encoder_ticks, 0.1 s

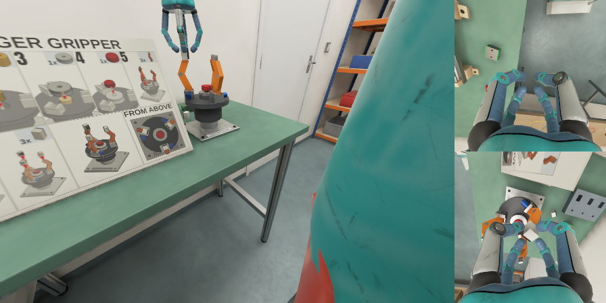R joints 82 67 -63 71 -86 102 -112, 535 -414 248, -1 0 -100, 70 -71 -1, 30, tips 0 -22 123, 21 0 123, 0 22 123, -21 0 123. L joints 66 75 -43 99 -87 108 -98, 449 394 241, -1 4 -100, -73 -68 -2, 23, tips 0 18 123, 18 0 123, 0 -18 123, -18 0 123. Torso joints 495. Base. Head -53 33. Camera 130 -71 238, 50 -67 -55, -80 -60 0
2979,2810,1333,2857,1074,3204,770,30,0,-22,123,21,0,123,0,22,123,-21,0,123,2794,2898,1559,3176,1057,3280,934,23,0,18,123,18,0,123,0,-18,123,-18,0,123,495,0,0,2048,1443,2424

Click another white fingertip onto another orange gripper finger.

3006,2807,1337,2838,1078,3232,765,30,0,-21,123,21,0,123,0,22,123,-21,0,123,2793,2898,1559,3176,1057,3280,934,23,0,18,123,19,0,123,0,-18,123,-18,0,123,495,0,0,2048,1444,2424
